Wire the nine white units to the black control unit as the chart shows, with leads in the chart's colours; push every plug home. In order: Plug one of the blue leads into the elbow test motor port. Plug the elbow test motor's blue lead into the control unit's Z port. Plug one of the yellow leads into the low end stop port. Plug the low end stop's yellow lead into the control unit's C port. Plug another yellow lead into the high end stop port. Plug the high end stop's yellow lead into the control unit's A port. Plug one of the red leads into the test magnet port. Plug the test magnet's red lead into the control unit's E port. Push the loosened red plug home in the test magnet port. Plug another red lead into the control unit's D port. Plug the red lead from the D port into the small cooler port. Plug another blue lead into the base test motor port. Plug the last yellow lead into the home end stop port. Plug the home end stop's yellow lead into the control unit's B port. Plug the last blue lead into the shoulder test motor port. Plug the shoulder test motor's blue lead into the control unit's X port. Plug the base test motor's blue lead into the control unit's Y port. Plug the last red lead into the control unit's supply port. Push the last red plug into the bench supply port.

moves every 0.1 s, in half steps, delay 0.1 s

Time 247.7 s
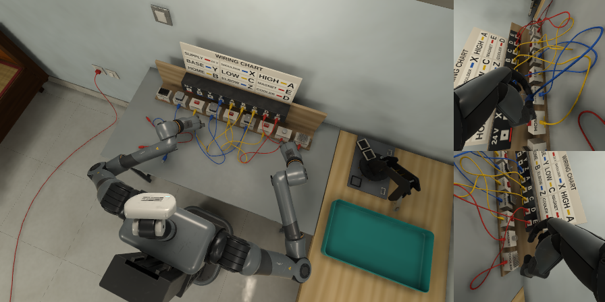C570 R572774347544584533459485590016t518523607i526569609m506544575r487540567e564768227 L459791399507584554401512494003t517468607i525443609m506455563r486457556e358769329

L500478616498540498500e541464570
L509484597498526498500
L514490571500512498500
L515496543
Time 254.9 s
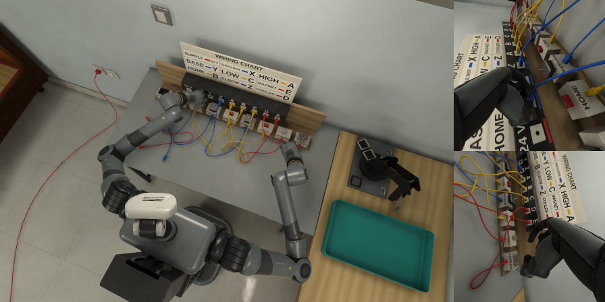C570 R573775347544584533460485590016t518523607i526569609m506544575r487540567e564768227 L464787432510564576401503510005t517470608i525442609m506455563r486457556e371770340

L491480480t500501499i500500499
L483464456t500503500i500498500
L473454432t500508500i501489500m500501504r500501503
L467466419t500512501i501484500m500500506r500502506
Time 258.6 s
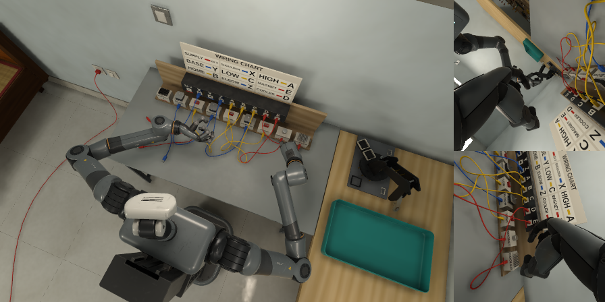C570 R573775347544584533459485590016t518523607i526569609m506544575r487540567e564768227 L482763368593498537464471589025t517482608i527425608m506456575r487460567e350747336

L457596407529582544500e529460544
L448592416529580544500e538462547
L445578432528576539500e541464546
L443566445524572537500e543466544
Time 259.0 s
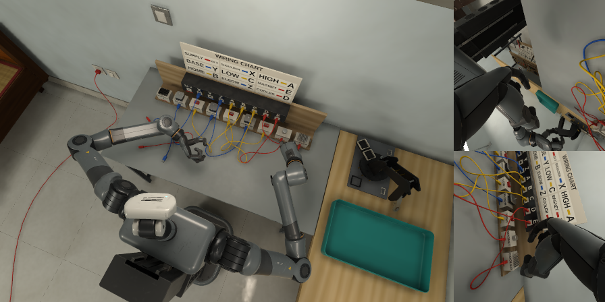C570 R573775347544584533459485590016t518523607i526569609m506544575r487540567e564768227 L473784347595526483528451583025t517482608i527425608m506456575r487460567e357739344

L438556461524568537500e545460542
L433546476522564534500e546458538
L433536490520560534500e545456534
L431528500520556534500e547458533
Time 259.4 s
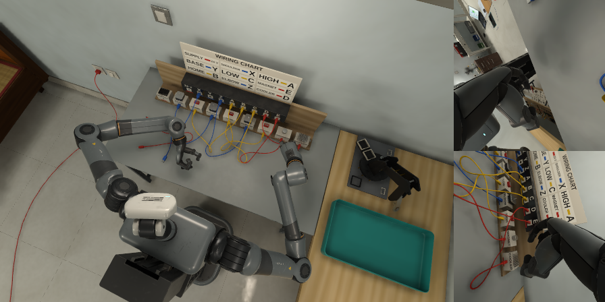C570 R573775347544584533459485590016t518523607i526569609m506544575r487540567e564768227 L458797339568553450573453549025t517482608i527425608m506456575r487460567e366730352

L433518511518552534500e544454526
L436508519517548531500e547454522
L439500526517544531500e542452517
L440494530515540531500e540450513
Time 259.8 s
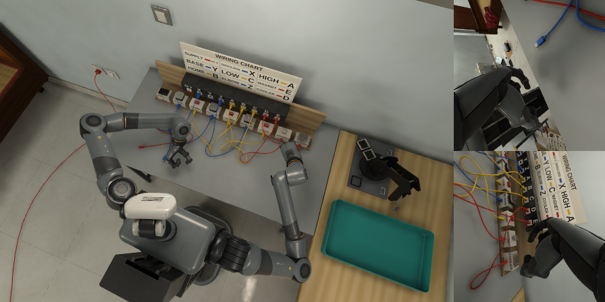C570 R573775347544584533460485590016t518523607i526569609m506544575r487540567e564768227 L442801341532573439594469513025t517482608i527425608m506456575r487460567e374721357

L443486535513536531500e537452510
L447480537513532529500e533458508
L451478536514528527500e530456503
L457478535512522526500e528464503
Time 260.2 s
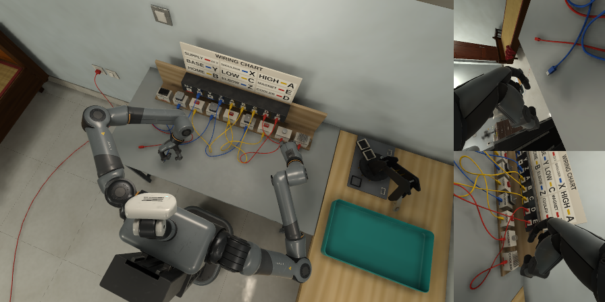C570 R573774347544584533459485590016t518523607i526569609m506544575r487540567e564768227 L428798349500582443599491487025t517482608i527425608m506456575r487460567e380711358

L462476532510518524500e522468500
L469476529509516520500e520470500
L474478524507512517500e516476499
L478480521505510515500e513480498
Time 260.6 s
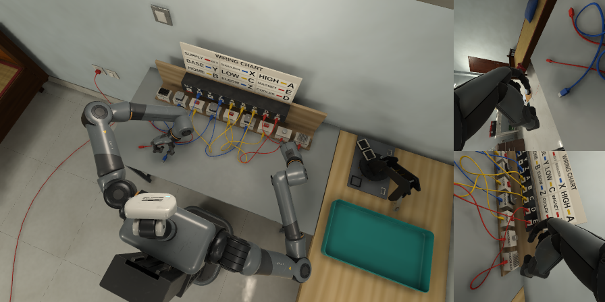C570 R573775347544584533459485590016t518523607i526569609m506544575r487540567e564768227 L419793356480584450596508475025t517482608i527425608m506456575r487460567e384704358

L483486513504506511500e509484497
L490492508503504507500
L495496503
hold
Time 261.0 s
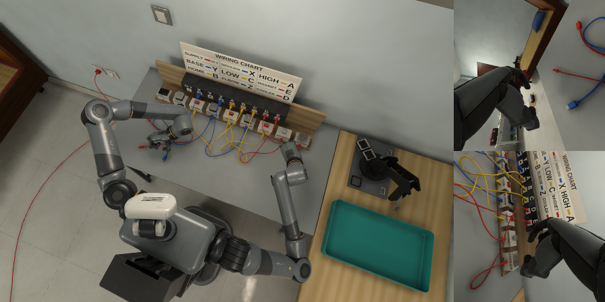C570 R573775347544584533459485590016t518523607i526569609m506544575r487540567e564768227 L416790359472584453595515471025t517482608i527425608m506456575r487460567e385702357

hold
L500502500t500499500
L500514498t500495500i499504501
L500530498
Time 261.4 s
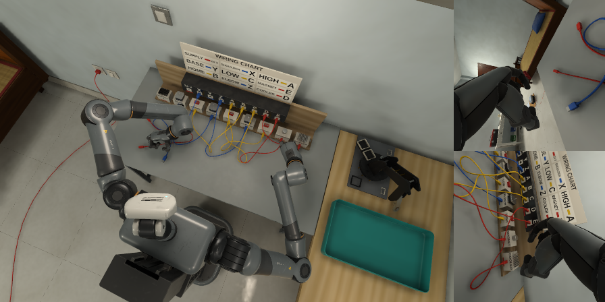C570 R573775347544584533459485590016t518523607i526569609m506544575r487540567e564768227 L416791359472584454595515471023t517481608i526426609m506456575r487460567e385703358

L500558500t500496500i499505500
L500582500t500500499i500502499
R500500500 L500592500t501496499i500505498m500500498r500500498
L500588500t500499500i500501500m500500501r500500501
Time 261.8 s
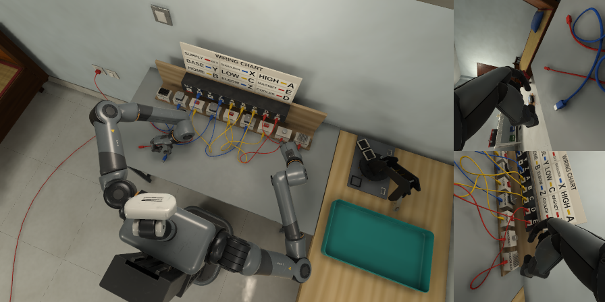C570 R573775347544584533459485590016t518523607i526569609m506544575r487540567e564768227 L416807359472584453594516471017t517477607i526431608m506456574r487460566e391712361

L500566498t500499500i499504500m500500499r500500499
L500542498i500499501m500500501r500500501e519518505
L500520498500500498500t500501500e512504502
Le502502500
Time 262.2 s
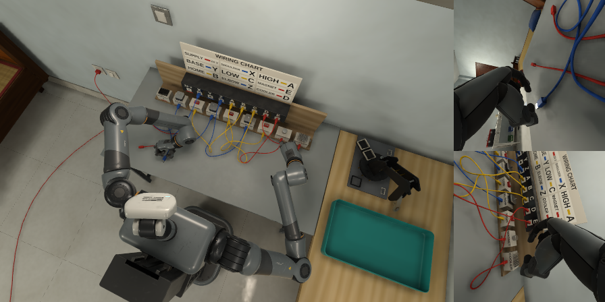C570 R573775347544584533459485590016t518523607i526569609m506544575r487540567e564768227 L416818359472584453594516471015t517476607i526432609m506456574r487460566e395717363

Li500499500
hold
hold
L500506500
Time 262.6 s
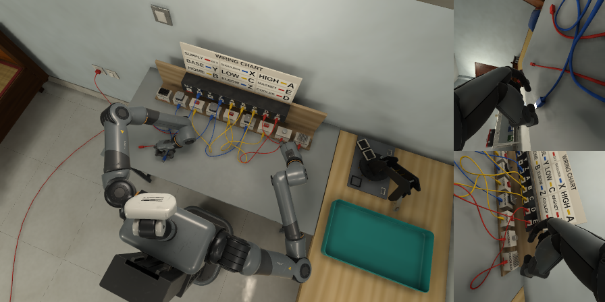C570 R573775347544584533459485590016t518523607i526569609m506544575r487540567e564768227 L416818359472584453595515471017t517477607i526431609m506456575r487460567e395718363

L500514498
L499526496500498500500
L497532495500496500500t500498500i500503500
L499528496t500495500i500505500
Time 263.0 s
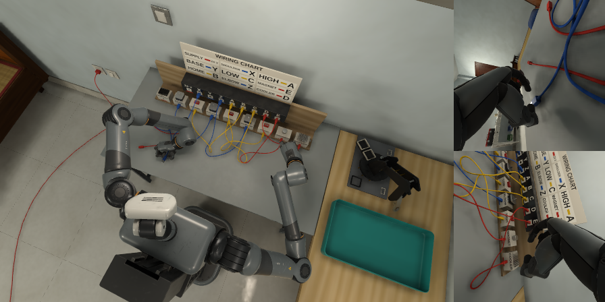C570 R573775347544584533459485590016t518523607i526569609m506544575r487540567e564768227 L416823358473584453595515473016t517476607i526432609m506456575r487460567e396721363

L500520498500498498500
Li500505500
L498502500t500498500i500505500
Lt500498500i499505500
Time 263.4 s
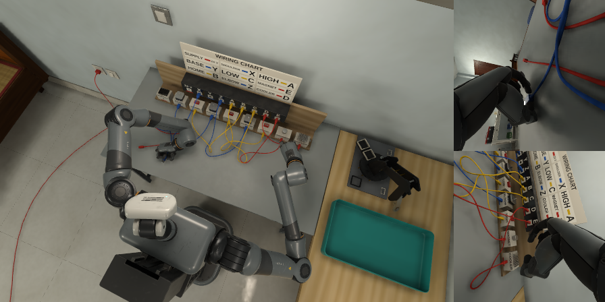C570 R573775347544584533459485590016t518523607i526569609m506544575r487540567e564768227 L416825358474584453595515473008t517471607i525438609m506456575r487460567e396723363

Lt500498500i500505500
Lt500497500i500505500
Lt500501500i500501500
Lt501495498i500505497m500500499r500500499
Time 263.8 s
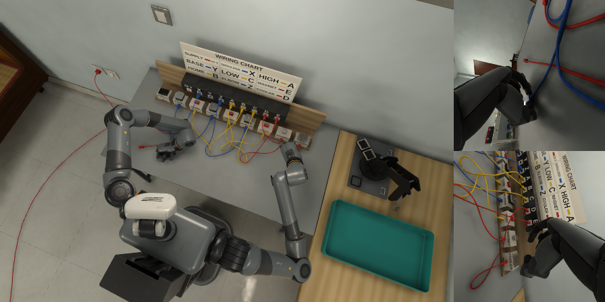C570 R573775347544584533459485590016t518523607i526569609m506544575r487540567e564768227 L416825358474584453595515473005t517470608i525442609m506456575r487460567e396723363

Lt502488494i499510493m500500497r500500497
L500498500i499511493
L500486500t501494498i499506497m500500497r500500497
L502470500i500505497m500500497r500500497
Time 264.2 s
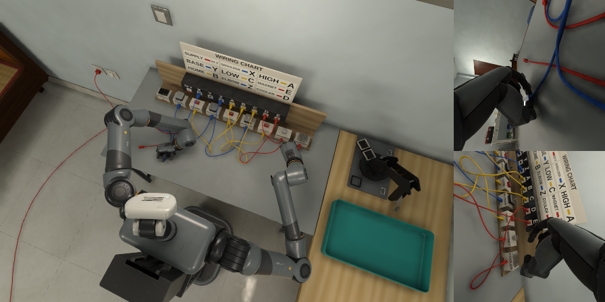C570 R573775347544584533459485590016t518523607i526569609m506544575r487540567e564768227 L416824358474584453595515473003t517469607i525443608m506456572r487460564e396722363

L502446502500496500500m500500497r500500497
L505428505500490502500m500500497r500500497
L512432514500478502500t501491497i499509496m500500497r500500497
L521448522498462502500t502490496i499510495m500500497
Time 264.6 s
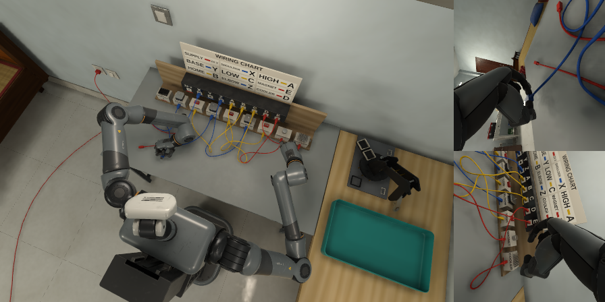C570 R573775347544584533459485590016t518523607i526569609m506544575r487540567e564768227 L417811359478584451597515481003t517469607i525443608m506456568r487460560e391715362

L527464531498448502500t502488495i499512494m500500497r500499498
L533478534500440500500t503486494i499513492m500500497
L533484534500438500500t503484493i499515491m500499498r500499499
L533484534500438502500t503483492i499516490r500499499e498516502
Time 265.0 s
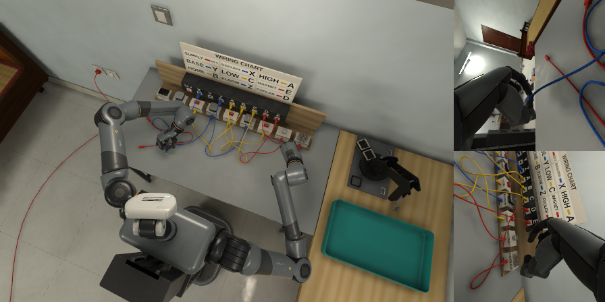C570 R573775347544584533459485590016t518523607i526569609m506544575r487540567e564768227 L425805366500584445596515523003t517469607i525443609m506456564r487459558e389717362

L533484532500438500500r500499499e498514502
L533484532500438500500r500499499e490510498
L533484532500436500500i499516489
L533482532500436500500
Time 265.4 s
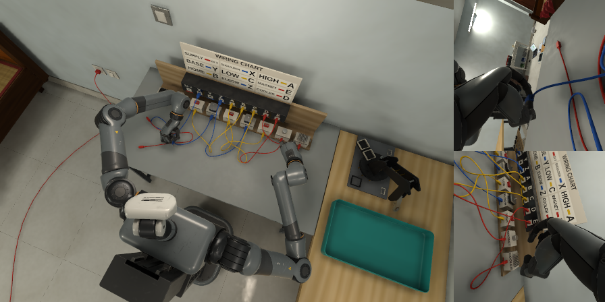C570 R573775347544584533459485590016t518523607i526569609m506544575r487540567e564768227 L433801373524584451575516564003t516469607i525443609m506455564r486457557e388720362

L533484530500438500500
L533484530500438500500
L534484528500436500500
L536482529500438500500
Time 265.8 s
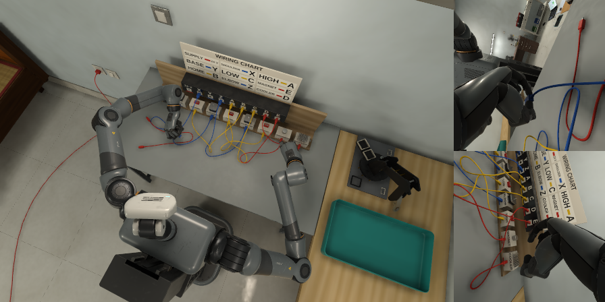C570 R573775347544584533459485590016t518523607i526569609m506544575r487540567e564768227 L441798381543584467538516591003t516469607i525443609m506455564r486457557e383722360

L536482529500438500500
L536484529502436500500e464488486
L536484527502436500500e462484483
L538482527502438498500e461486481
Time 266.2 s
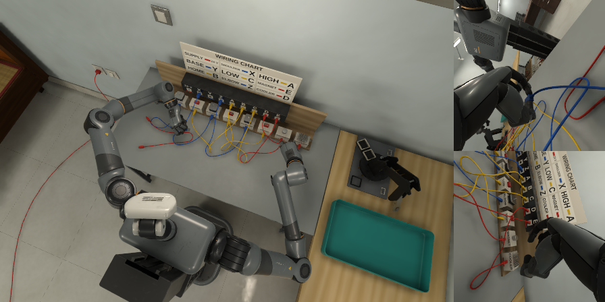C570 R573775347544584533459485590016t518523607i526569609m506544575r487540567e564768227 L448794387552584487498516599003t516469607i525443609m506455564r486457557e378721358

L538482527500438498500e461484479
L538482527500436500500e463486479
L540482525502436500500e463484477
L540482525502438500500
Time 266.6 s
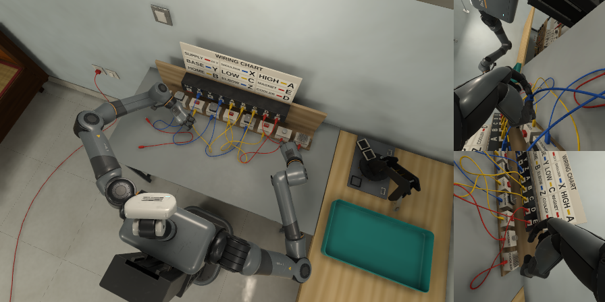C570 R573775347544584533459485590016t518523607i526569609m506544575r487540567e564768227 L456791394553584512454517587003t516469607i525443609m506455564r486457557e370718354

L540482527502438500500
L542484528502436498500
L544482526502436498500
L540482525502440500500
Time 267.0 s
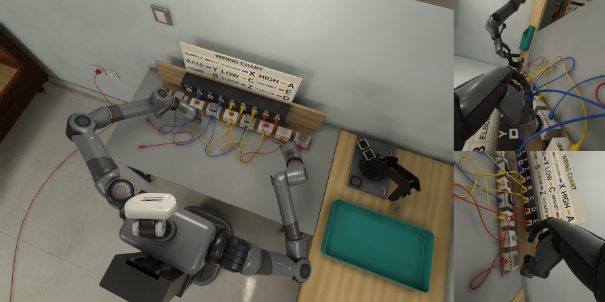C570 R573775347544584533459485590016t518523607i526569609m506544575r487540567e564768227 L465786403540584537416517552003t516468607i525443609m506455564r486457557e365715350

L535484522502450500500
L527490517502462500500
L520504514502478500500
L515514517502490500500t505485492i499515490
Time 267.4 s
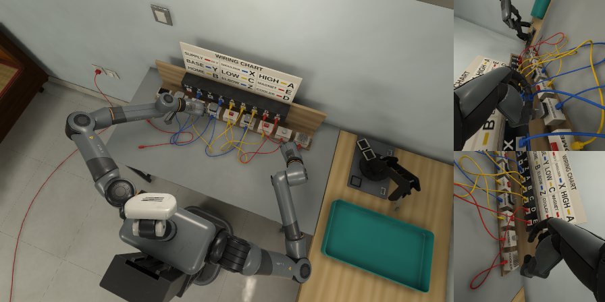C570 R573775347544584533459485590016t518523607i526569609m506544575r487540567e564768227 L470784407528584546405516527003t516468607i525443609m506455564r486457557e366713351

L513514529t504489495i499511493m500500499r500499499
L515504541t503492497i499508496
L518500546
L521500544
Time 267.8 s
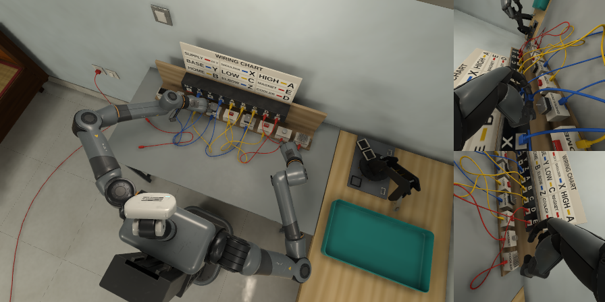C570 R573775347544584533459485590016t518523607i526569609m506544575r487540567e564768227 L474787416526584547404516525003t517469608i525443609m506455563r486456556e372715355

L515500533i499509494r500501501
L508498522i499508495
L502498511
hold
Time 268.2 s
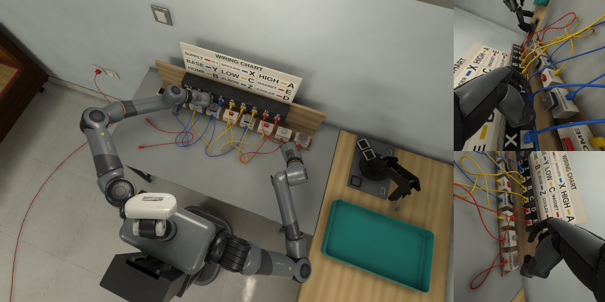C570 R573775347544584533459485590016t518523607i526569609m506544575r487540567e564768227 L476786421527584547405516525003t517469608i525443609m506455563r486457556e376716357

hold
hold
L500502500502498500500
L502502500502496500500
L502504500500494500500
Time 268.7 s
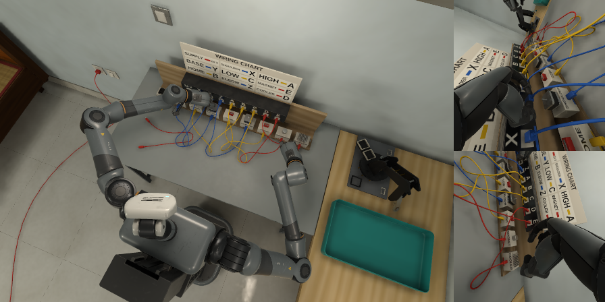C570 R573775347544584533459485590016t518523607i526569609m506544575r487540567e564768227 L476787421526584548404516524003t517469608i525443609m506455563r486457557e376717357

L502504500500492502500
L502504502
L503500507500498500500
L502500511
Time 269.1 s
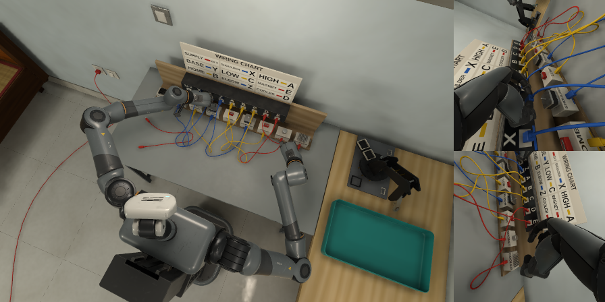C570 R573775347544584533459485590016t518523607i526569609m506544575r487540567e564768227 L476787422523584549403515520003t517469608i525443609m506455563r486457557e377716357

L504500511
L504500511504500499500
L505498509509500497500
L501500504513500494500
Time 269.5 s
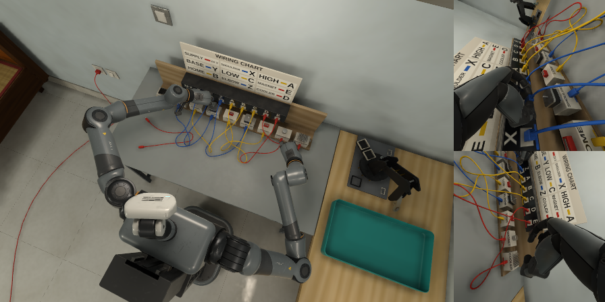C570 R573775347544584533459485590016t518523607i526569609m506544575r487540567e564768227 L477787424524583551403516520003t517469608i525443609m506455563r486457557e377718358

L500500502516500493500t502491496
L500500502515500495500t502492497
L500500502511500496500
Lt501491496
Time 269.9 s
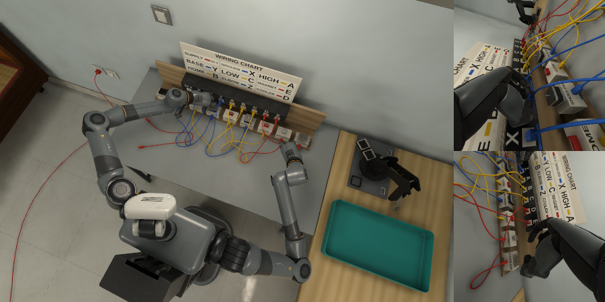C570 R572775347544584533459485590016t518523607i526569609m506544575r487540567e564768227 L478787424527576559404517522003t518469608i525443609m506455563r486457557e373725356

Lt501489496i499510494
Lt502487495i499512493m500500501
Lt502486494i499513492
Lt502483492i499515490
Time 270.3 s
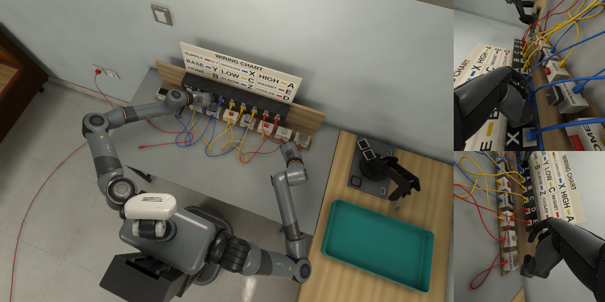C570 R573775347544584533459485590016t518523607i526569609m506544575r487540567e564768227 L477787424528575560404518522003t517469608i525443609m506455563r486457557e373725356

L501498506t502483491i499516489
L502498511
L504500515
L505500519
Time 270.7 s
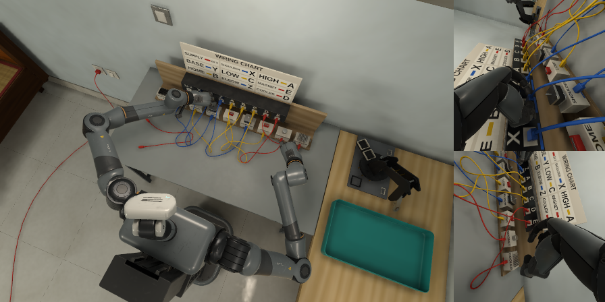C570 R573774347544584533459485590016t518523607i526569609m506544575r487540567e564768227 L478787425528575559404518522003t517469607i525443609m506455564r486457557e374725357

L505500519
L503500519
hold
hold
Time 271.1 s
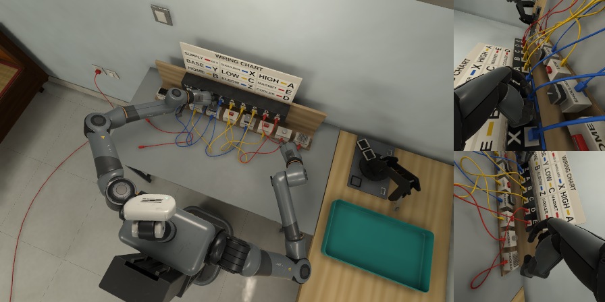C570 R572774347544584533459485590016t518523607i526569609m506544575r487540567e564768227 L478787426528575560404518523003t517469607i525443609m506455564r486458556e374726357

L502502514504492501500
L500502510510488502500
L497502504515480505500
L496500499521474506500
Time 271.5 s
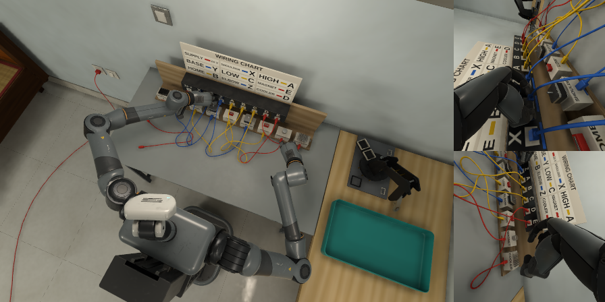C570 R573775347544584533460485590016t518523607i526569609m506544575r487540567e564768227 L478787426522571567402515516003t516469607i525443609m506455564r486457556e373727356

L494500497519478505500
L495498495513484504500
L495498495508492503500
R496498499 L492498497
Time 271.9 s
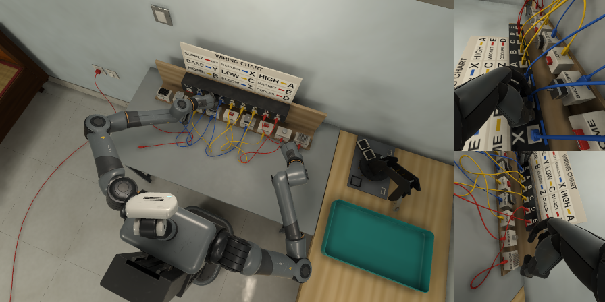C570 R573775347544584533460485590016t518523607i526569609m506544575r487540567e564768227 L478787426512564576401511506003t515469608i525443609m506455564r486457557e373729356

R496498499
hold
L492498497500498500500
L492498499
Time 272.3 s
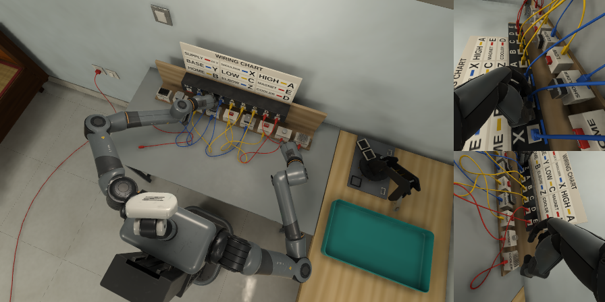C570 R573775348544584533460485590016t518523607i526569609m506544575r487540567e564768227 L478787426512564576401511506003t515468608i525443609m506455564r486457557e372729356

L494498501502496498500
R498496498 L497496504503494494500
L497496508506490491500t506483491
L498496512506488489500
